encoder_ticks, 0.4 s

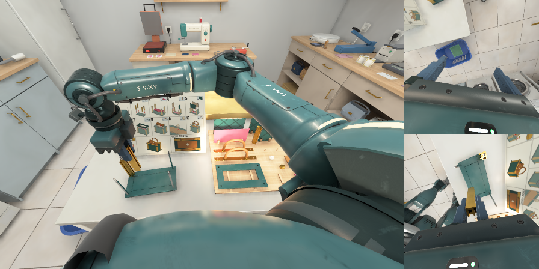R joints 91 10 -89 89 -89 92 17, 435 25 234, -1 -1 -100, 89 -46 0, 19. L joints 130 55 -111 80 -70 105 -119, 476 377 426, 0 0 -100, -61 79 0, 110. Torso joints 475. Base. Head -29 46. Camera 100 -39 584, 61 -34 -72, -49 -87 0
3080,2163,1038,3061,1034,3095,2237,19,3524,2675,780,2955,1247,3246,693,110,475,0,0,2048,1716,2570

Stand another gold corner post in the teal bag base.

3082,2015,1037,2901,1027,3088,2145,0,3523,2674,780,2955,1248,3246,694,110,475,0,0,2048,1717,2570
